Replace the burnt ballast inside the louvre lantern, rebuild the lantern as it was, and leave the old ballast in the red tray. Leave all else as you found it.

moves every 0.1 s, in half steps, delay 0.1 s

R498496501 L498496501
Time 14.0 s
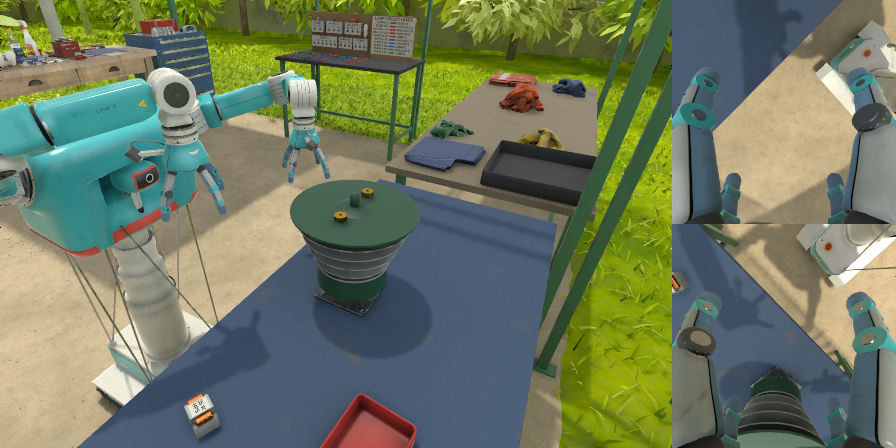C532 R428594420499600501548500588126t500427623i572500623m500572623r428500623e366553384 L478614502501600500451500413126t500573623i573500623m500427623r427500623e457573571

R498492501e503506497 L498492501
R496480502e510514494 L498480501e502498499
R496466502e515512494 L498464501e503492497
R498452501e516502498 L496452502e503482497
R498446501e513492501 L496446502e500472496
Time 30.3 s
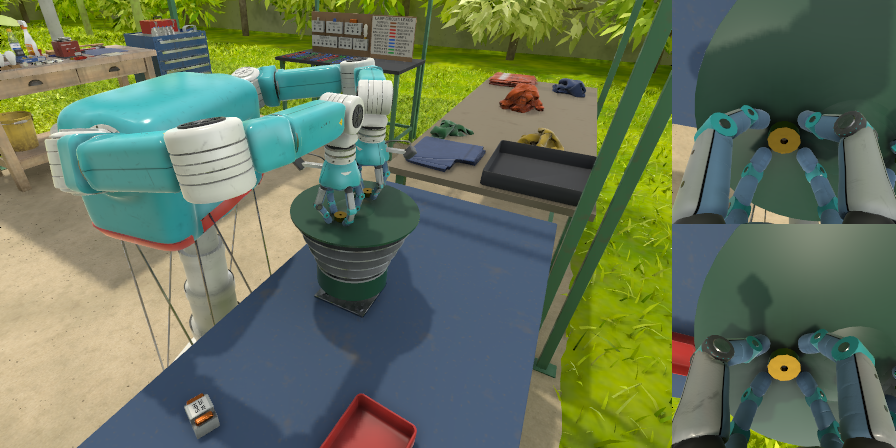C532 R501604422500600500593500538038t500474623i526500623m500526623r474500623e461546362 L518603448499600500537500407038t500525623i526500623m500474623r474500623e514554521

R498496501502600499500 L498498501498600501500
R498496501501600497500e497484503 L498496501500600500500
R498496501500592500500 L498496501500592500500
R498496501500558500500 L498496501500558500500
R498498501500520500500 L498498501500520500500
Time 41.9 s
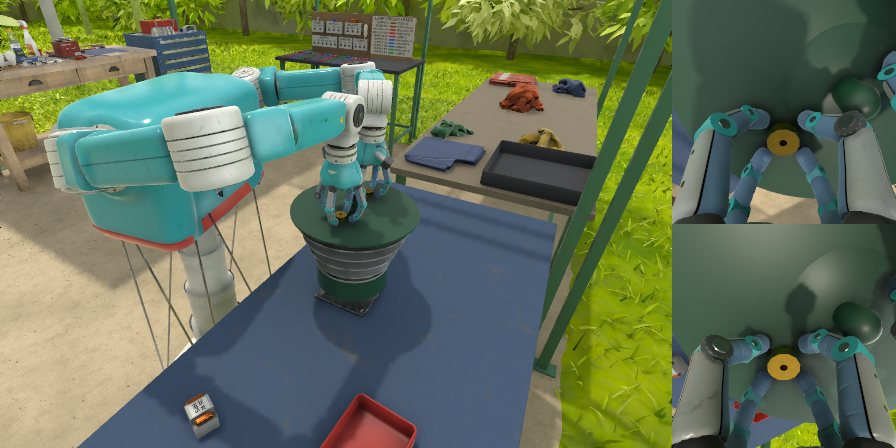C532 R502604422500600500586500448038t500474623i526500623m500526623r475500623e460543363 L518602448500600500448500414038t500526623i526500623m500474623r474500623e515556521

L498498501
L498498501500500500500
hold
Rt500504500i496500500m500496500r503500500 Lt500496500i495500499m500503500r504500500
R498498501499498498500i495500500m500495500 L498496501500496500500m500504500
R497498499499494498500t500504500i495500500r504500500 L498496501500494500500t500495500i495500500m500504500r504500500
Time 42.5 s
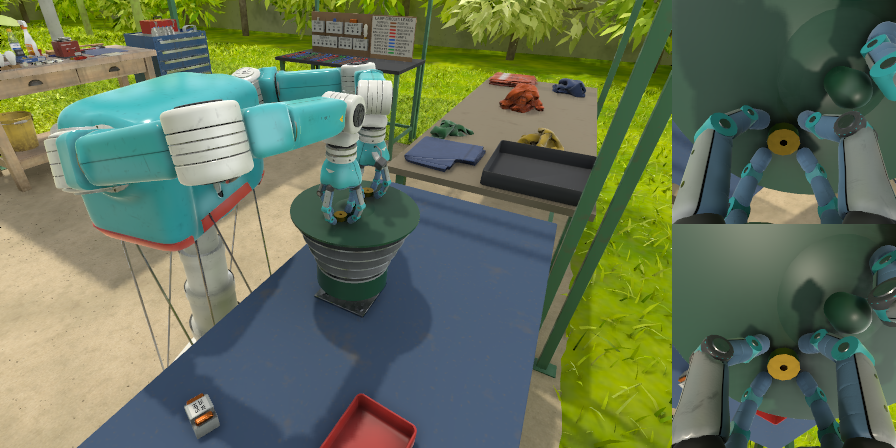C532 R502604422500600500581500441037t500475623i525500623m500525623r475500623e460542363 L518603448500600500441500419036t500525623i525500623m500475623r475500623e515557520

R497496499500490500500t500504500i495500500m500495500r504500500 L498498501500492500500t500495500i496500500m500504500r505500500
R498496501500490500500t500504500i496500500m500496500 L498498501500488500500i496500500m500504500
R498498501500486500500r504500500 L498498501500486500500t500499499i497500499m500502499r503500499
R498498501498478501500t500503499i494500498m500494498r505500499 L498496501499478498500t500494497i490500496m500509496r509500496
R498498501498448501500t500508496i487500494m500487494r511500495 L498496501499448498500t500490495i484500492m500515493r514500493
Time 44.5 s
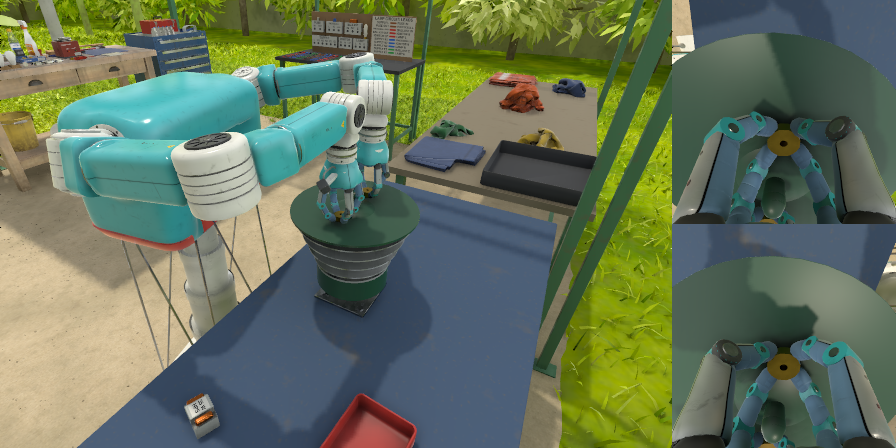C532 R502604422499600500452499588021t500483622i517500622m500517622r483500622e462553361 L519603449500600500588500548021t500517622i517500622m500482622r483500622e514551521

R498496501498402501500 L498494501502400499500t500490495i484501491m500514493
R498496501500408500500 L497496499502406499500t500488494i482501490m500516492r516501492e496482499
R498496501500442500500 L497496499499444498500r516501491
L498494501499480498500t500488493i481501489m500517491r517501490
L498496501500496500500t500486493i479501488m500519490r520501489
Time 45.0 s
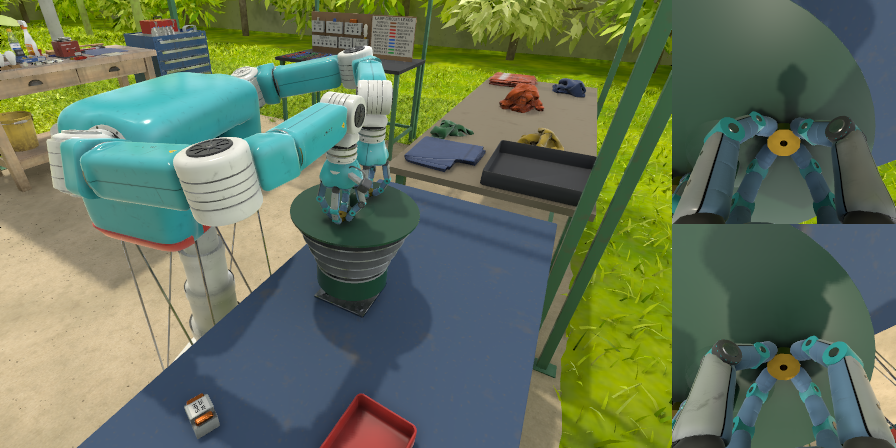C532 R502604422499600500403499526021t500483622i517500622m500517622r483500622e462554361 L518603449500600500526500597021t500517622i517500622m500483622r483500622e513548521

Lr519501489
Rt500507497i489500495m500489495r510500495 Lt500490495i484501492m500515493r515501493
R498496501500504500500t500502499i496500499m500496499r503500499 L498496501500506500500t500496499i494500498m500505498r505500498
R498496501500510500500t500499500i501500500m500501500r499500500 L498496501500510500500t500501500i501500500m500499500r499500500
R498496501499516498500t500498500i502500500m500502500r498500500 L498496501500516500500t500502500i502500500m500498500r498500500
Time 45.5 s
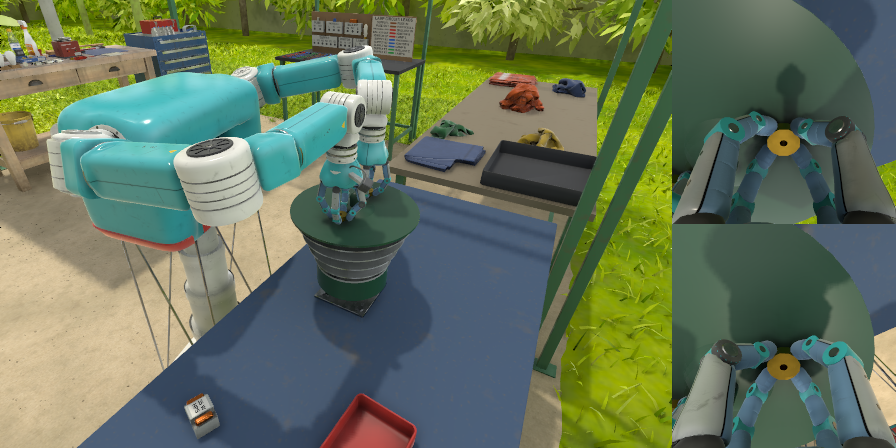C532 R502604422499600500404499527022t500482622i518500623m500518623r482500622e462554362 L518603449500600500527500596022t500517623i518500623m500482622r482500622e513548521

R498498501499528498500t500497500i503500500m500503500r497500500 L498496501500528500500t500503500i503500500m500497500r497500500
R498498501502556499500t500496500i504500500m500504500r496500500 L498496501500558500500t500504500i504500500m500496500r496500500
R498496501502584499500t500496500i506500500m500506500r495500500 L498498501498586501500t500505500i505500500m500495500r495500500
R498496501500596500500t500496500r496500501e499484503 L498498501498596501500t500504500m500496501r496500501
R498498501500600500500r497500501 L499498503500598500500t500503500i503500500r497500501
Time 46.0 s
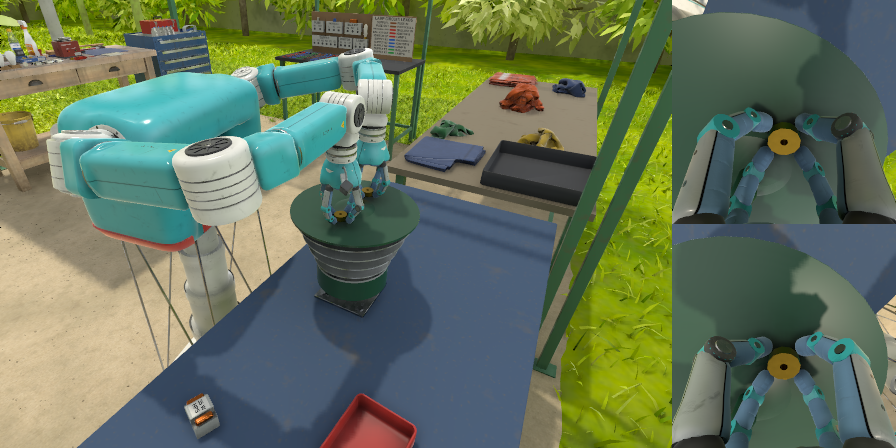C532 R502603422499600500429499570033t500477622i523500623m500523623r477500622e462554361 L518603448500600499571501571033t500523623i523500623m500476622r477500622e514549521

R498498501502600499500t500498501 L498498501500600500500
R496498501502600499500 L498498501500600500500m500499500
R498496501500600500500 L498496501500600500500r499500500
R499496503500600500500r499500500e499484504 L496496501500600500500i501500500
R499496503499600498500 L498498501498600501500
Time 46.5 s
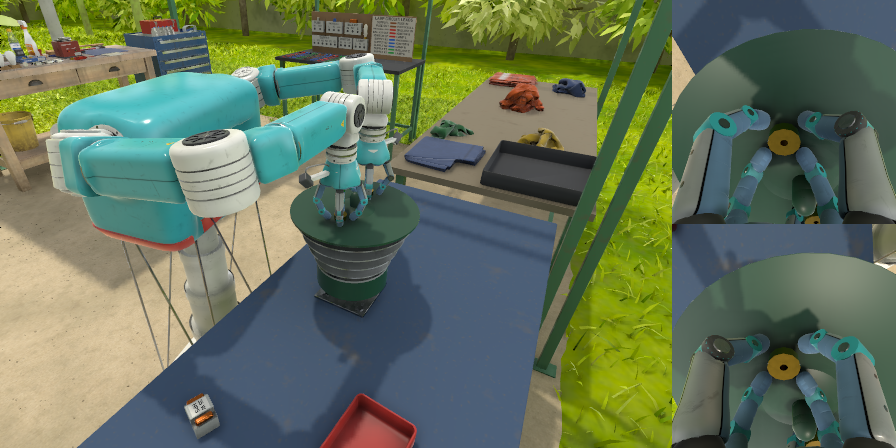C532 R502604422499600500515500599038t500474623i526500623m500526623r475500623e462551361 L519602449500600500599500485037t500525623i525500623m500474623r475500623e514552521

R498498501500600500500 L498498501498600501500
R498498501502600499500 L498498501500600500500
R498496501501598497500e496486499 L497498499500598500500
R497496499500598500500 L498496501500598500500
R498496501500600500500 L499496503498600501500
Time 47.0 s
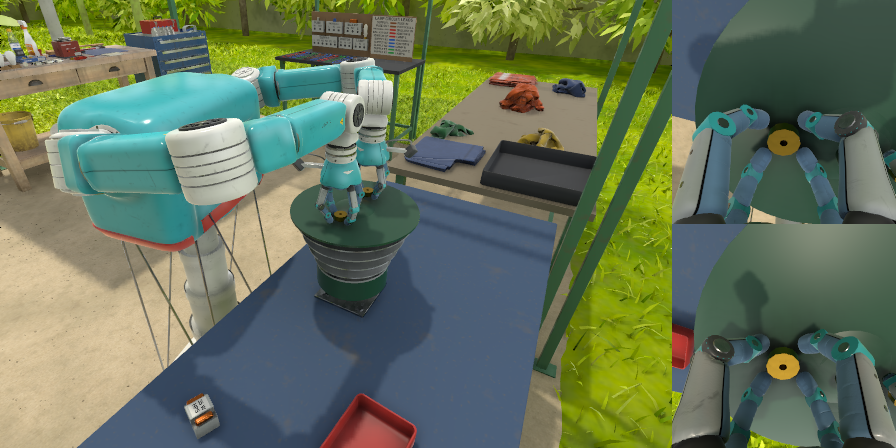C532 R502603422500600500589500546038t500474623i526500623m500526623r474500623e461547362 L518603448500600500546501411038t500525623i526500623m500474623r474500623e514554521

R498496501502600499500e497482503 L498498501498600501500
R498498501502600499500 L498498501500600500500
R498498501500598500500 L498496501500600500500
R496498501500592500500 L498496501498592501500
R498498501499558498500 L498498501498556501500
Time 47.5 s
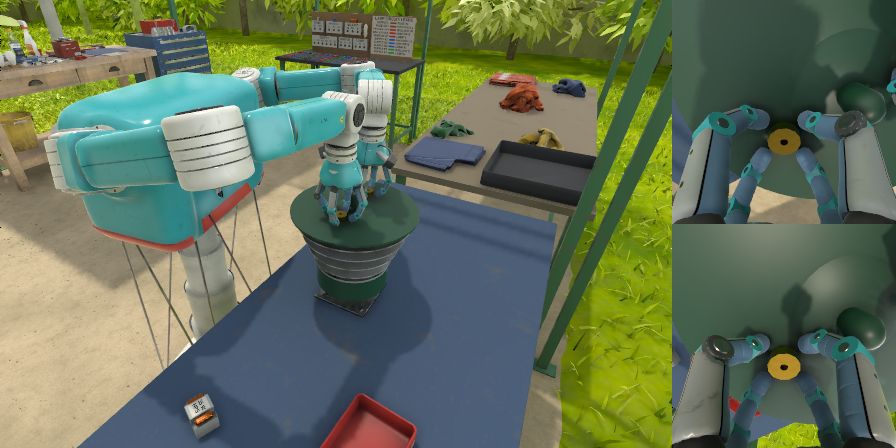C532 R502604422499600500590501456038t500474623i526500623m500526623r474500623e460543363 L518602449500600500455500410038t500525623i526500623m500474623r474500623e515556521

L498498501500520500500
R498496501
R498496501500500500500
Rt500505500i496500500m500497500r504500500 Lt500497500i497500500m500504500r504500500
R498496501500496500500t500506500m500496500r505500500 L498496501500496500500t500496500i496500500
R498498501500492500500t500506499i495500500 L498496501500492500500i496500500m500504500r505500500
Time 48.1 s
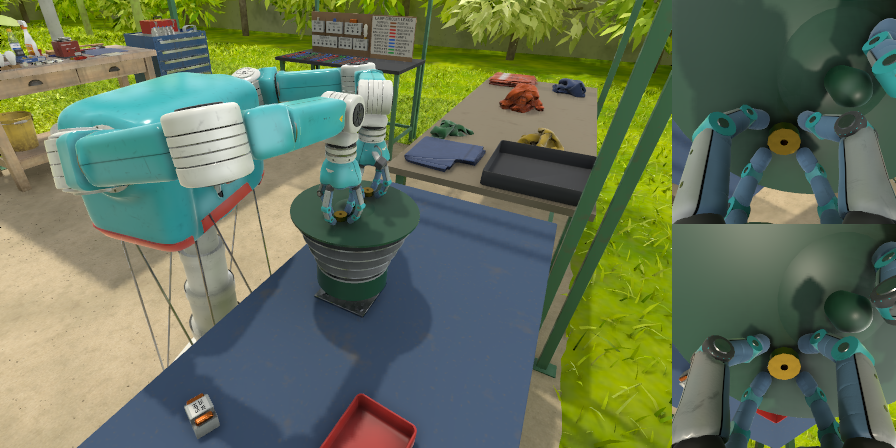C532 R502603422500600500581500441036t500475623i525500623m500525623r475500623e460542363 L518603449500600500441500419036t500525623i526500623m500475623r475500623e515557521

R498498501500492500500t500504500i495500500m500496500r505500500 L498498501499490498500t500496500i496500500m500504500r505500500
R498496501500490500500t500503500i496500500m500496500r504500500 L498498501499490498500t500496500i496500500m500504500r504500500
R498496501500486500500t500501500i499500500m500499500r501500500 L498496501500486500500t500498500i498500500m500502500r501500500
R498498501500478500500t500506497i491500496m500492496r509500496 L498496501500478500500t500495498i492500497m500508497r509500496
R498498501500448500500t500512493i482500490m500483491r518500490 L498498501500448500500t500492496i487500494m500513493r514500493
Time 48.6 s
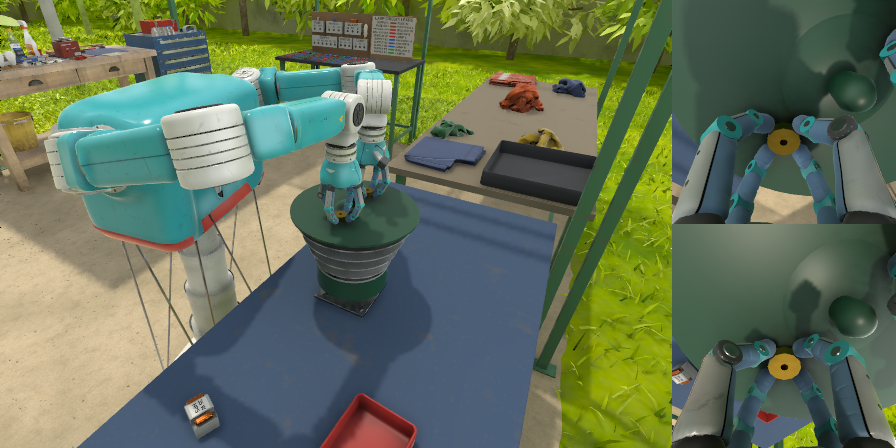C532 R502603422500600500586500449026t500481624i520500623m500521623r480500623e460543363 L518602448500600500449500414026t500520623i520500623m500480623r480500623e515556521

R498498501500418500500t500516491i478500487m500478488r523500487e502506499 L499498503500418500500t500491496i487500494m500514493r514500493
R498496501500404500500m500480489 L498496501502404499500t500491495i486500493m500514493r515500493
R498494501500400500500i481500489m500481490r521500489 L498496501502400499500
R498494501498400501500 L498496501500400500500
R498496501498402501500 L499494503499400498500
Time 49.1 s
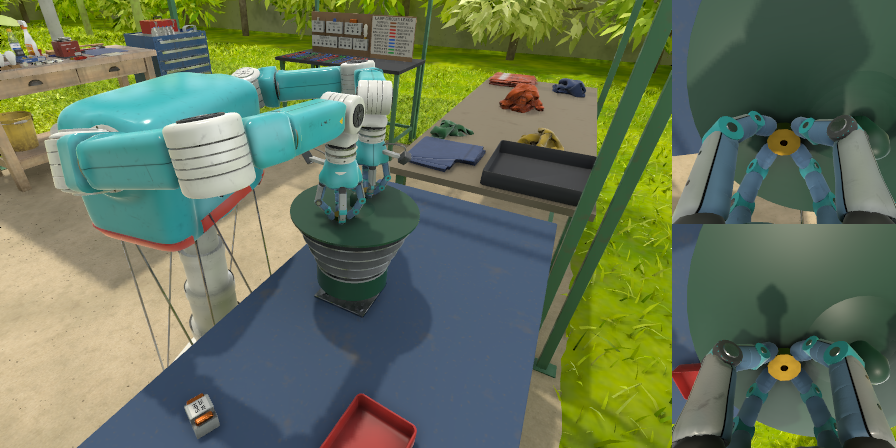C532 R502604422500600501598500520021t500483622i517500621m500518621r482500622e461546362 L518603448500600500520500402022t500518622i518500622m500483622r483500622e515555521

R499496503500400500500 L499494503501400497500
R498496501500400500500e503506501 L498496501502400499500t500490495i486500493m500514493r516500492
R499496503500400500500 L499496503500400500500t500489495i484500492m500516492r518500491
R499494503498400501500 L499494503500400500500
R499496503498400501500 L499496503500400500500t500488494i483500491m500517491r519500490
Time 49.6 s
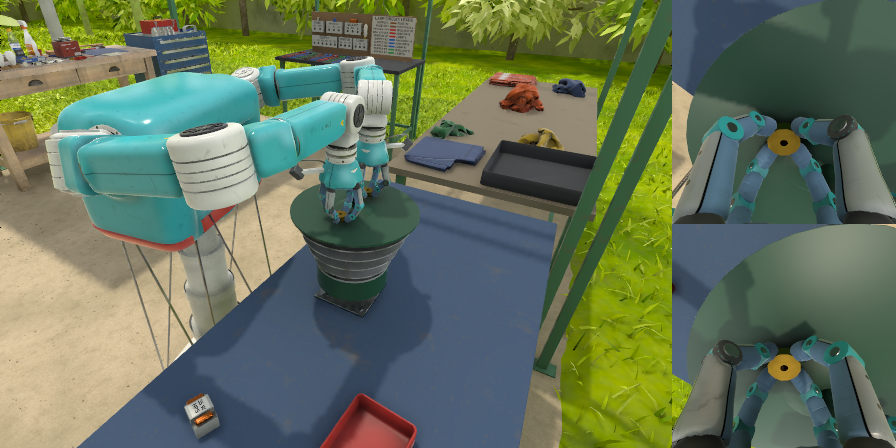C532 R502604422499600500542500591021t500483622i517500621m500518621r483500622e461549361 L518603448500600500591500458022t500518622i518500622m500483622r483500622e514553521

R499496503500400500500 L499496503500400500500t500486493i481501489m500520489r521500488
R499496503500400500500 L499494503502400499500
R497496503500400500500e499504498 L499494503502400499500t500487493
R497496503498400501500 L499496503500400500500i481501489
R497496503498400501500 L499494503500400500500
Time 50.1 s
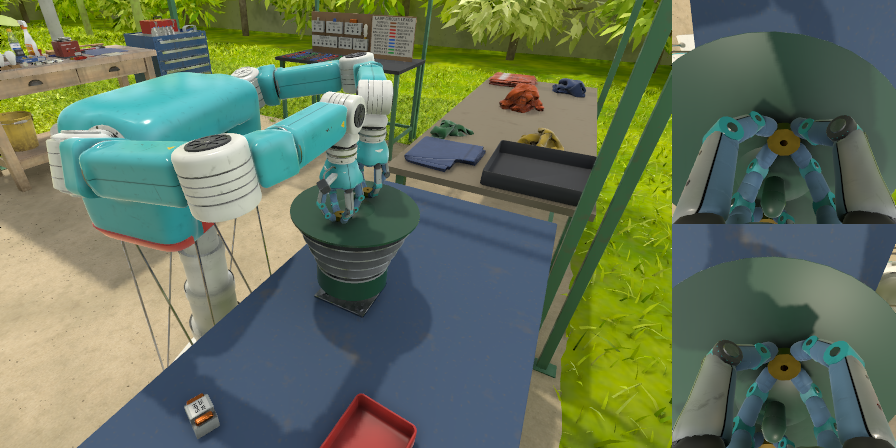C532 R502604422499600500452499588021t500483622i517500621m500518621r483500622e462552361 L518603448500600500587500549021t500517622i517500622m500483622r483500622e514551521

R497496503500400500500 L499494503502400499500
R496496501500406500500 L498496501502406499500
R496496501498442501500 L496494501500442500500
R496496501498478501500 Lt500489495i484501492m500516492r517501491
R496496501500496500500 L498496501500496500500t500492496i487501494m500513494r514501493
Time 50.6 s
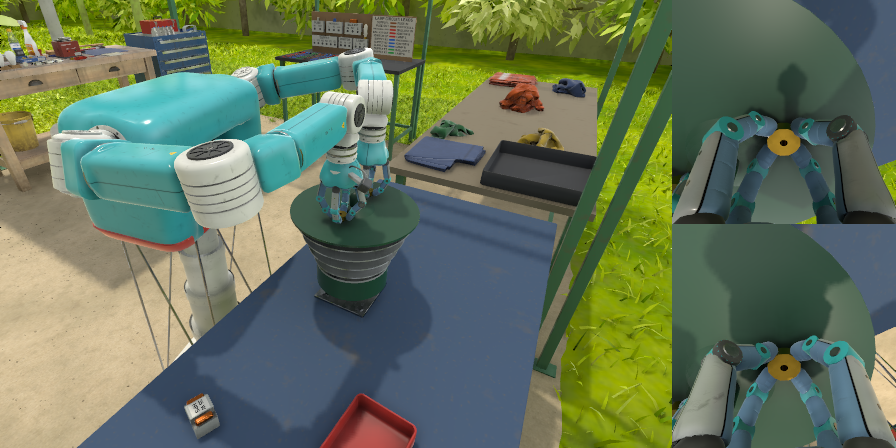C532 R502604422499600500403499525021t500483622i517500621m500518621r483500622e462555361 L519603448500600500525500597021t500517622i517500622m500483622r483500622e514549521

Li487501494r514501493
Li487501494r514501493
Rt500511495i485499493m500486494r516499492 Lt500493496i490501495m500510495r510501495
R496496501500504500500t500504499i495500498m500495498r506500498 L497496503499506498500t500498499i496500499m500503499r504500499
R496496501500510500500t500499500i501500500m500501500r499500500 L497496503499510498500t500501500i501500500m500499500r499500500
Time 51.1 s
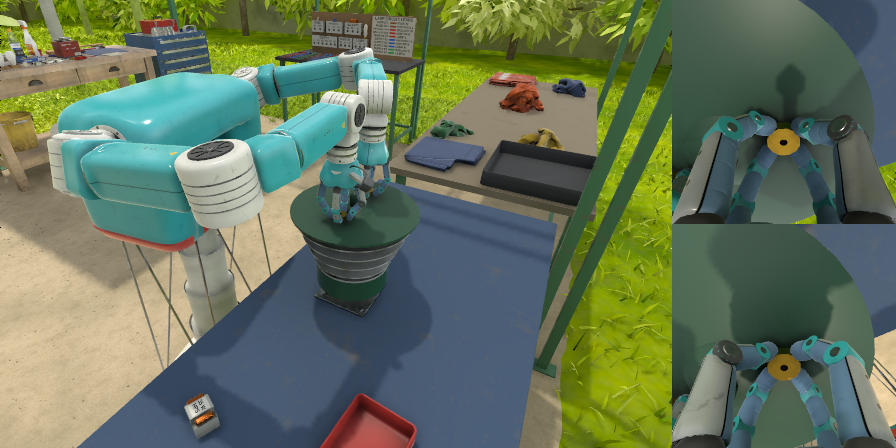C532 R502603422499600500403499524021t500483622i517500622m500518621r482500622e462555361 L519603448500600500524500597022t500518622i518500622m500483622r483500622e514549521

R496496501500518500500t500498500i502500500m500502500r498500500 L499496503500516500500t500502500i502500500m500498500r498500500
R498496501500528500500t500497500i503500500m500503500r497500500e497492497 L498496501500528500500t500503500i503500500m500497500r497500500
R498498501500556500500t500497500i503500500m500504500r496500500 L498496501500558500500t500504500i504500500m500497500r497500500
R497498499499586498500t500497499i503500499 L496498501500584500500t500503500
R497498499499598498500i502500500m500501500 L498498501500596500500m500498500r497500500
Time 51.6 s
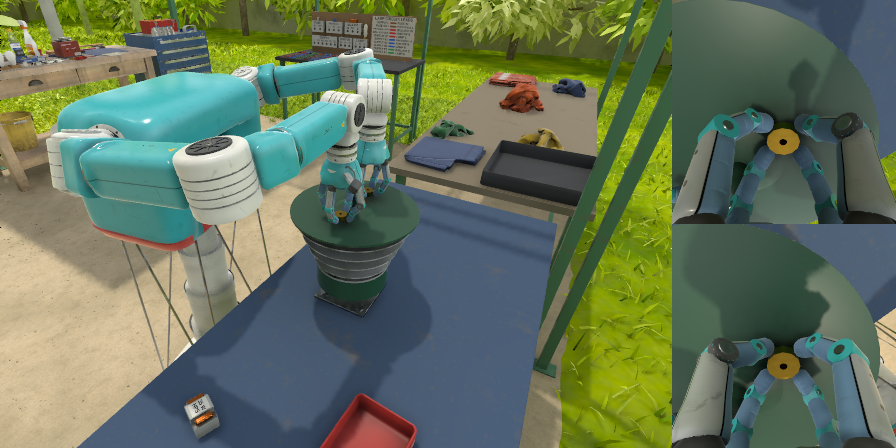C532 R502603422499600500417499556030t500478623i521500622m500522622r478500623e462553361 L519602449500600500556500583031t500522622i522500622m500478622r479500623e514549521

R500496500502600499500t500497500i503500501m500502501r498500500e498488501 L498498501500600500500t500502501i502500500m500497500r497500500
R498496501502600499500i503500501m500502501r498500500 L498498501500600500500t500502501r497500500
R498496501500600500500t500498501m500503501 L498496501500600500500t500502501i502500501m500498501r497500501
R498496501500598500500r498500501 L498496501500600500500m500498501
R499498503500598500500i501500500e499486503 L498498501500600500500t500501500
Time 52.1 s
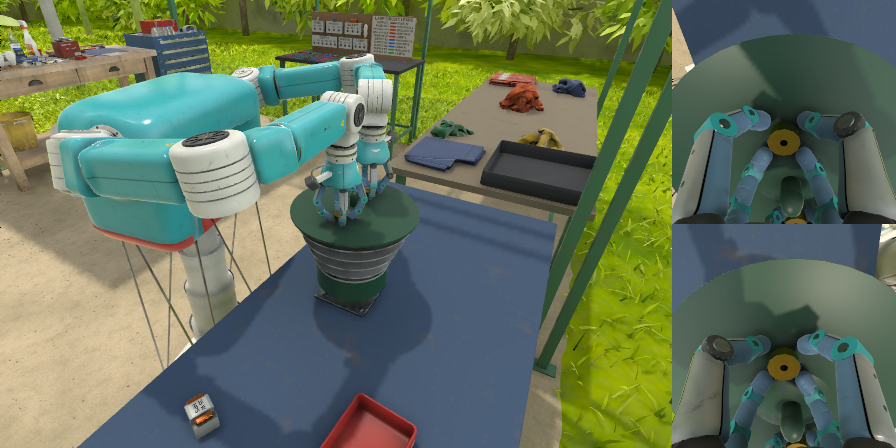C532 R502603422499600500496500600036t500475623i525500623m500525623r475500623e462551361 L519602449500600500600500504037t500525623i525500623m500475623r475500623e514552521

R498498501501600497500 L498498501500600500500
R498496501501600497500 L496496501498600501500
R498498501500600500500 L496498501498598501500
R498498501500600500500e496484501 L498498501500598500500
R498496501502600499500 L498498501500600500500
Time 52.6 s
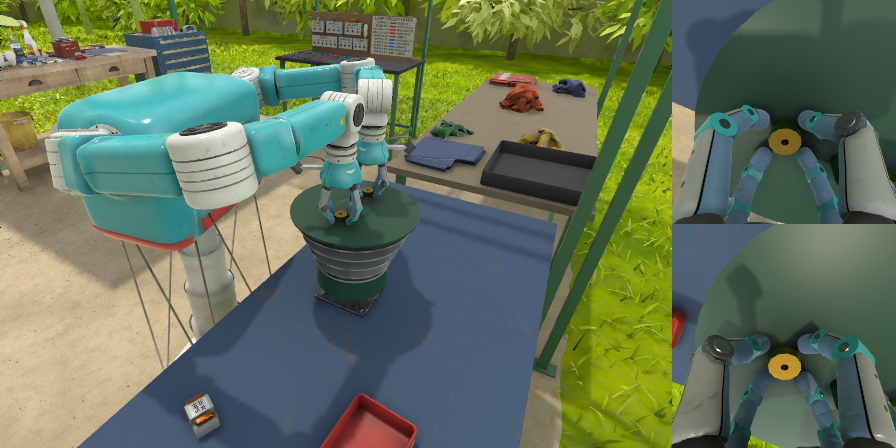C532 R502604422500600500579500562038t500474623i525500623m500526623r474500624e461548362 L518602449500600500562500422038t500526623i526500623m500474623r474500623e515554521

R498496501502598499500 L498496501500600500500
R498496501502600499500 L498496501500600500500
R498496501500600500500e497482505 L498496501500600500500
R498498501500598500500 L498498501498600501500
R498498501499592498500 L498498501498592501500
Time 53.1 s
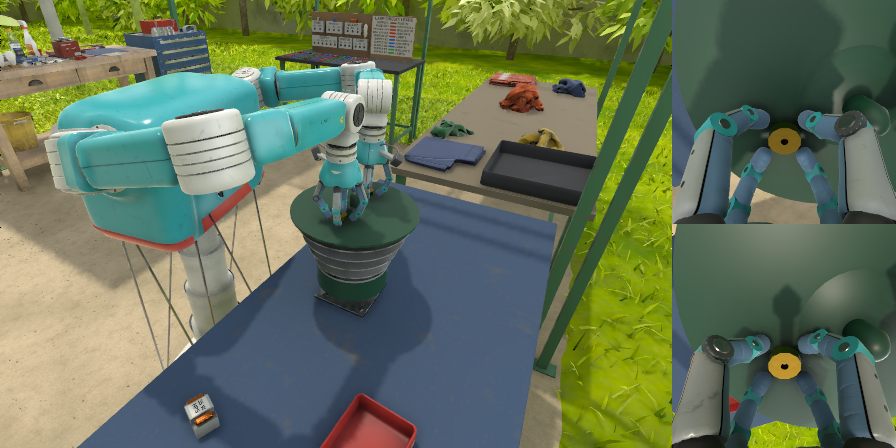C532 R502603422500600500596500473038t500474623i525500623m500526623r474500624e460544362 L518602449500600500473500404038t500526623i526500623m500474623r474500623e515556521

R498498501500558500500 L498498501500558500500
R498496501502520499500
hold
L498496501500500500500
hold
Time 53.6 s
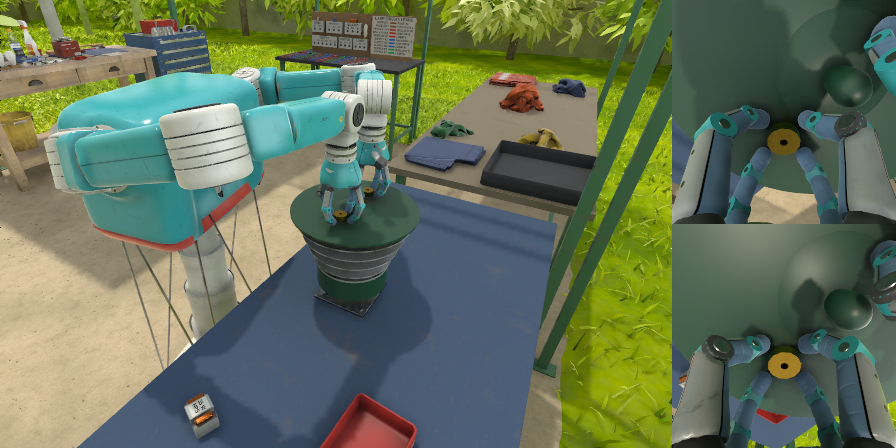C532 R502603422500600500581500441038t500474623i525500623m500526623r474500624e460543362 L518602449500600500441500419038t500526623i526500623m500474623r474500623e515557521

hold
R498498501500496500500t500504500i497500500m500497500r505500499 L498496501500496500500t500496500i495500500m500505500r505500500
R498498501500494500500t500505500i496500500m500496500r506500499 L498496501500492500500i494500500r506500500
R499498503500492500500t500505500m500496500r506500500 L500498500500492500500t500496501i494500500m500506500r506500500
R499496503498490501500t500505500i496500500m500496500r505500500 L500498500500490500500t500496501i495500500m500505500r505500500
R498496501498486501500i496500500m500496500 L498498501500486500500t500498500i496500499m500503499r503500499
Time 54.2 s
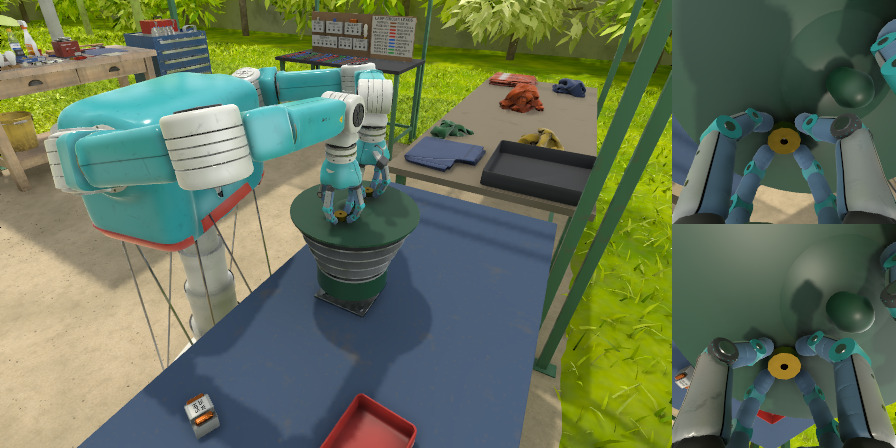C532 R502603422500600500583500444030t500479623i522500623m500522623r479500623e460543363 L519602449500600500445500417030t500522623i521500624m500479623r479500624e515557521

R498496501500476500500t500501500i499500500m500499500 L498496501499478498500t500493496i489500495m500511495r511500495
R497498499500448500500t500505497i493500497m500493497r509500496 L498496501499448498500t500489494i483500491m500516492r517500491
R497498499500418500500t500509495i489500494m500487494r514500493e501508497 L498496501500416500500t500488494i481500490m500518491r519500490
R498498501500404500500t500510495i486500493m500485493r516500492 L498496501500402500500t500487494i480500489m500519490r521500489
R499496503500400500500t500509495i486500493m500486493 L498494501502400499500i479500489
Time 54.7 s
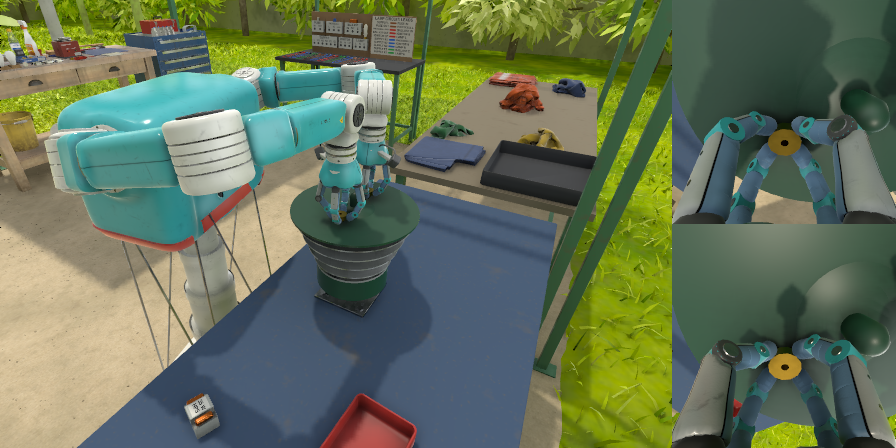C532 R502604422500600500598500482022t500483622i519500622m500519622r483500622e460544362 L519603449500600500482500402022t500518622i518500623m500483622r482500622e515556521

R499496503500400500500 L498494501502402499500t500487493i479500488m500520489r522500488
R498496501498400501500t500511495i485500493m500485492r517500492 L498494501499402498500i478500488
R496496501498400501500t500509496i487500494m500487494r514500493e503506501 L498494501499400498500t500486493i477500487m500522488r523500487
R496494501500402500500 L498494501500400500500
R496496501500400500500 L498494501500400500500
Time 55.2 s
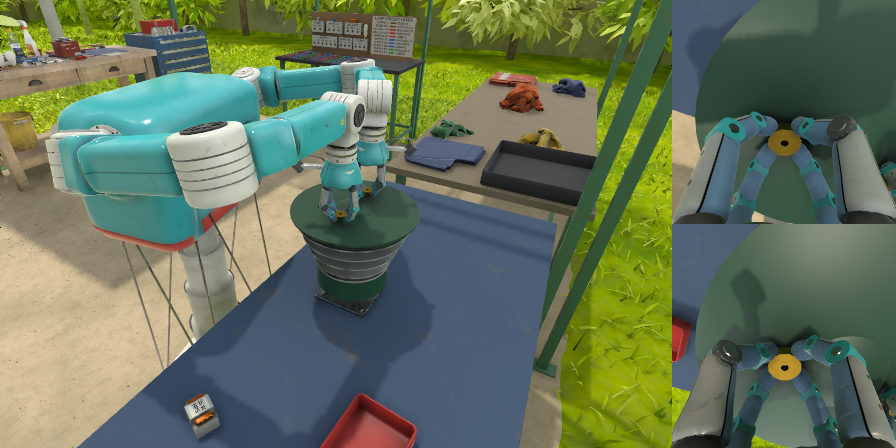C532 R502604422499600500573500569021t500483622i518500621m500518622r483500622e461548362 L518603449500600500568500427021t500518622i517500622m500483622r483500622e514555521

R496496501500400500500t500511494i485500492m500485492r517500491 L498494501502400499500
R496496501498400501500t500512494i483500491m500482491r519500490 L498494501502400499500e497486499
R496496501498400501500t500514493i481500490m500480489r521500488 L500494500499400498500
R496496501498400501500e503506503 L500494500499400498500
R496496501500400500500 L500496500502400499500
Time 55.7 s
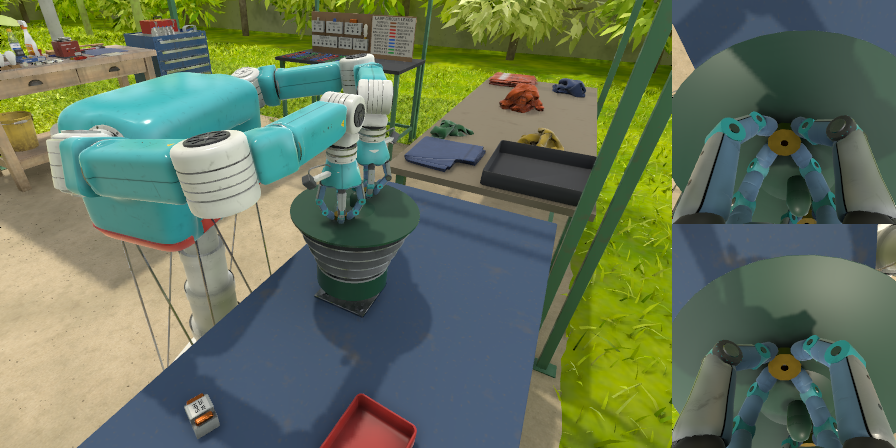C532 R502603422500600500487500599021t500483622i517500621m500518622r483500622e462552361 L518602448500600500599500513021t500518622i517500623m500483622r483500622e514552521

R496496501500400500500 L501494502502400499500
R496496501498400501500 L499494503500400500500
R496496501498400501500e500502500 L499494503499400498500
R496496499498406501500 L499494503502406499500
R496496499498442501500t500511494i484500492m500484492r517500491 L499494503502442499500
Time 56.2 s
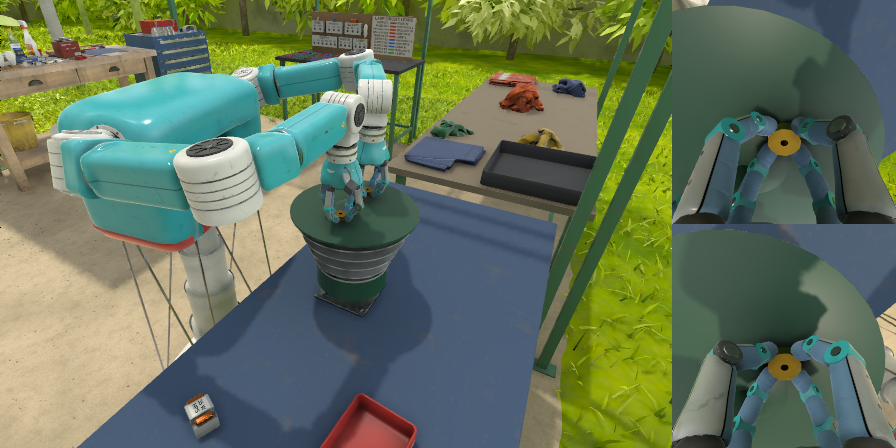C532 R502603422500600500412500548021t500483622i517500621m500517622r483500622e462554361 L518602448500600499548501588021t500518622i517500623m500483622r483500622e514549521

R496496499500480500500t500513493i482500490m500482490r520500489 L499494503500480500500
Rt500514492i481500489m501481489r521500488 L499494503500496500500
hold
Rt500511495i485500493m500485493r516500492 Lt500490495i482500490m500517491r518500491
R496496499498506501500t500504499i495500498m500495498r506500498 L499494503500506500500t500496498i493500497m500506497r506500497
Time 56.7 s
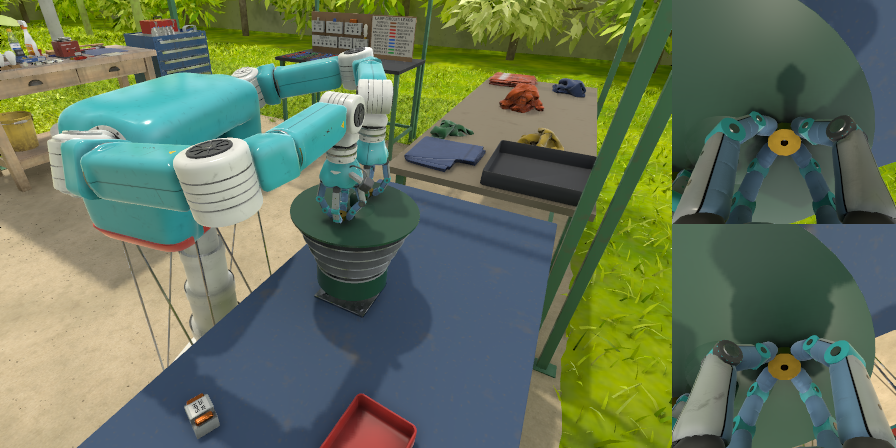C532 R502603422500600500403500524021t500483622i517500621m500517622r483500622e462554361 L518602448500600500523500597021t500518622i517500623m500483622r483500622e513548521

R497496499498512501500t500499500i501500500m500501500r499500500 L499496503500512500500t500501500i501500500m500499500r499500500
R498496501500518500500t500498500i502500500m500502500r498500500 L499496503500518500500t500502500i502500500m500498500r498500500
R498496501500528500500t500497500i503500500m500503500r497500500 L498496501500528500500t500503500i503500500m500498500r497500500
R497498499500558500500t500496500i504500500m500504500r496500500 L498496501500556500500t500504500i504500500m500497500r496500500
R498498501500586500500t500495500i505500500m500505500r494500500 L496498501500586500500t500505500i506500500m500494500r494500500
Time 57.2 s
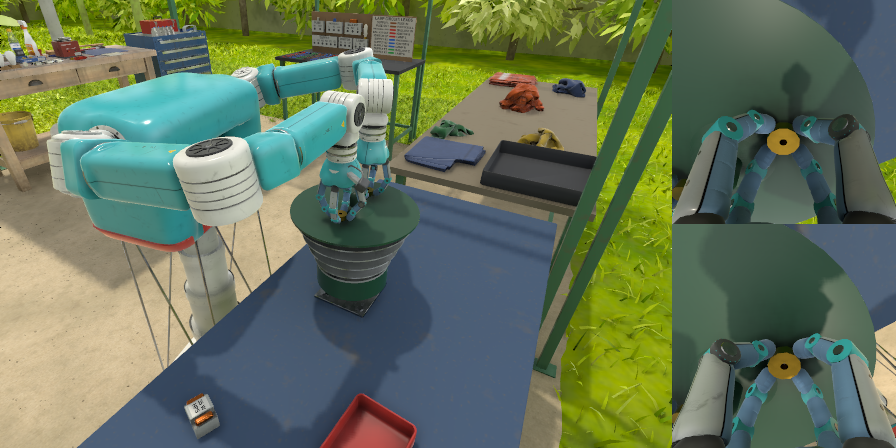C532 R502603422499600500407499537027t500480623i520500622m500520622r480500623e462554361 L519602448500600500537501593027t500520622i520500623m500480623r480500623e514549521

R498496501500596500500t500496500i504500501m500504501e498486501 L498498501499598498500
R498496501501598497500t500497500 L498498501500600500500t500503501
R498496501501600497500m500502501 L496498501500598500500
R498498501500600500500 L497498499500598500500
R498498501500600500500i501500500 L498498501500600500500
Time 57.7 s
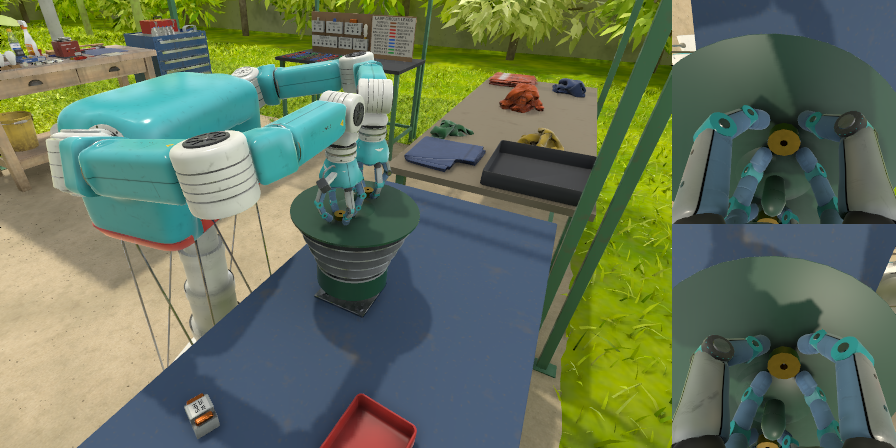C532 R502603422500600500469500595037t500475623i525500623m500525623r475500623e462552361 L518602449500600500595500531038t500526623i526500623m500475623r475500623e514551521

R497498503502598499500e499486503 L498498501498600501500
R498496501502600499500 L498496501498600501500
R498496501500598500500 L496496501500598500500
R498498501500598500500 L498498501500598500500
R498498501502600499500e496484499 L498498501500600500500
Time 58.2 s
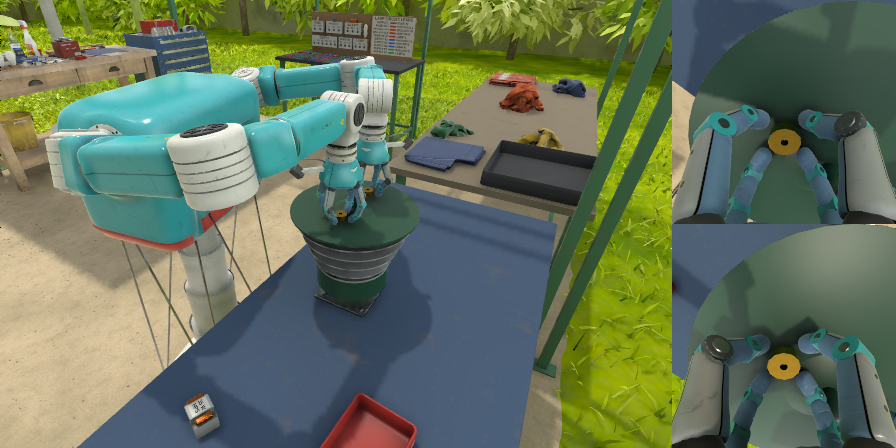C532 R502603422499600500558500581038t500474623i526500623m500526623r474500623e461549362 L518602449500600500581500442038t500526623i526500623m500474623r475500623e514554521

R498496501501600497500 L498496501500600500500
R498496501499598498500 L498496501498598501500
R498496501500600500500 L498498501498600501500
R498496501502600499500 L498498501500600500500
R498498501502600499500e497484503 L498496501500600500500
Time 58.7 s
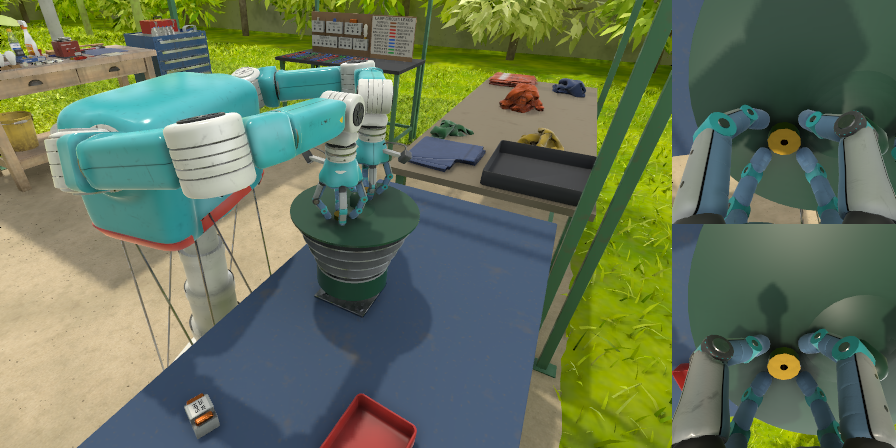C532 R502603422500600500600500501038t500474623i526500623m500526623r474500623e461545362 L519602449500600500501500400038t500526623i526500623m500474623r475500623e515556521

R498498501500592500500 L498496501500592500500
R498496501500556500500 L498498501500556500500
R498498501500520500500 L498498501500520500500
hold
hold
